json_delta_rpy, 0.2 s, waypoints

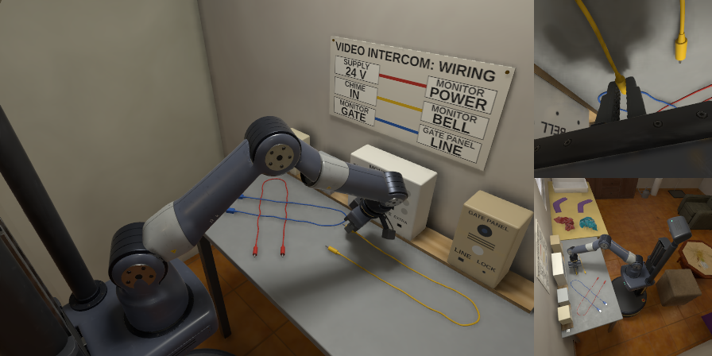R 607 -130 42, 2 49 -87, -100 1 -2, 11. Base. Camera -36 -611 768, 49 66 -56, 77 -64 -8

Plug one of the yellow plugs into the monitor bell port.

{"arm": {"position": {"x": 0.0, "y": 0.0, "z": 15.0}, "rotation": {"roll": 0.0, "pitch": 0.1, "yaw": -14.7}, "grip": 0.00}, "base": {"forward": 0.1, "left": -0.2, "turn_left": 0.0}}
